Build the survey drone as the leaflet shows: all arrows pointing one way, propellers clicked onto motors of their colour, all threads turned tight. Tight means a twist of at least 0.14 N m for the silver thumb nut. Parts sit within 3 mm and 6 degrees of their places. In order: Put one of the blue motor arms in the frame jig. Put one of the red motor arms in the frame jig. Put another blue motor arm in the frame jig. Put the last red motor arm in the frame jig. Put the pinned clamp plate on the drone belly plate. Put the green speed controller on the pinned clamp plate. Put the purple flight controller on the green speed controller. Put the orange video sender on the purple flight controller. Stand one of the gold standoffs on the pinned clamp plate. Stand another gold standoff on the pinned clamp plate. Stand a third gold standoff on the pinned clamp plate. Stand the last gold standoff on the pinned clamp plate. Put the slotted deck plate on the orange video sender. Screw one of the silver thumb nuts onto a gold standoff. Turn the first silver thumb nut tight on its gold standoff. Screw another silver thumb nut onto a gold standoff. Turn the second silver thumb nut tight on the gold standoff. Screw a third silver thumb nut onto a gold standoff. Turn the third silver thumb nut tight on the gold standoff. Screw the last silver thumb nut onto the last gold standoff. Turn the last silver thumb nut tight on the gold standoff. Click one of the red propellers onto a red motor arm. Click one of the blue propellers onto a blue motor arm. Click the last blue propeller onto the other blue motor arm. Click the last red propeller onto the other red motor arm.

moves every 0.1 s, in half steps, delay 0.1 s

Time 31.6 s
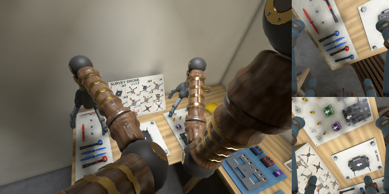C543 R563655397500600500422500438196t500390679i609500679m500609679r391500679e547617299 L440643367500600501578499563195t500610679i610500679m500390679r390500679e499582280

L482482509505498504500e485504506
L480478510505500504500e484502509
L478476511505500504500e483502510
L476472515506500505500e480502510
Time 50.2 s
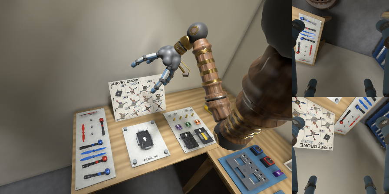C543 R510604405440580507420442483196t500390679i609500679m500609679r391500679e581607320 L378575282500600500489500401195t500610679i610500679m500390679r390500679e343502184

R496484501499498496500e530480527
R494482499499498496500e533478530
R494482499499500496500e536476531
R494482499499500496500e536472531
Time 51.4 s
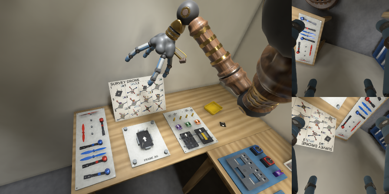C543 R504593404454589504412455485196t500390679i609500679m500609679r391500679e604584342 L378575282500600500489500401195t500610679i610500679m500390679r390500679e343502184

R495484486496500491500e529444546
R495486486497502490500e526440545
R494488485497502490500e525438544
R495488484497502490500e522438543
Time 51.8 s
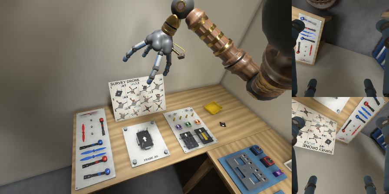C543 R503590401462592502408462487196t500390679i609500679m500609679r391500679e611571352 L378575282500600500489500401195t500610679i610500679m500390679r390500679e343502184

R497488482496502491500e520436543
R500490483496504491500e517434540
R501492482497504490500e513434538
R502490483497504490500e509434538
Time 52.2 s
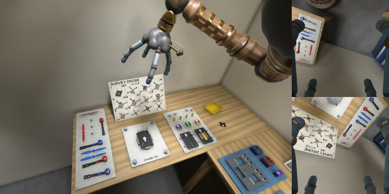C543 R503588397469595501405470491196t500390679i609500679m500609679r391500679e615557360 L378575282500600500489500401195t500610679i610500679m500390679r390500679e343502184

R504492482496504488500e506432538
R505494484496504488500e502434536
R505494484497506490500e501436532
R508494484497506490500e502434529
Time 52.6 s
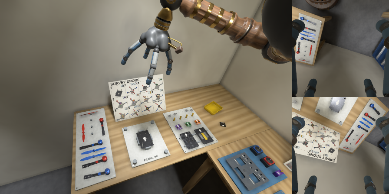C543 R504587394478598500402478495196t500390679i609500679m500609679r391500679e617542367 L378575282500600500489500401195t500610679i610500679m500390679r390500679e343502184

R508494484499506488500e497436530
R509494486499506488500e496438528
R510494487498506491500e494444522
R510494487498506491500e493444520
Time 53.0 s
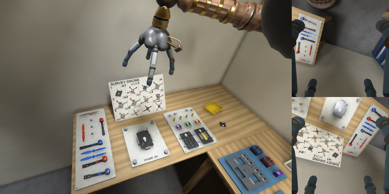C543 R506586392487599500401487501196t500390679i609500679m500609679r391500679e617528372 L378575282500600500489500401195t500610679i610500679m500390679r390500679e343502184

R510496487498506491500e490446520
R510494490498506491500e489454518
R510494490500506493500e491458514
R510496490500506493500e492458513
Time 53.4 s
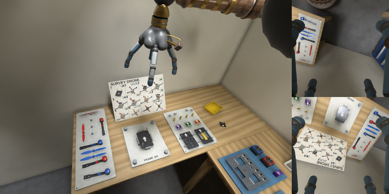C543 R508586390493600500400493505196t500390679i609500679m500609679r391500679e616517375 L378575282500600500489500401195t500610679i610500679m500390679r390500679e343502184

R508496491500506493500e492462513
R508496491501504494500e488468511
R510496493501504494500e492474509
R508496494e490474507
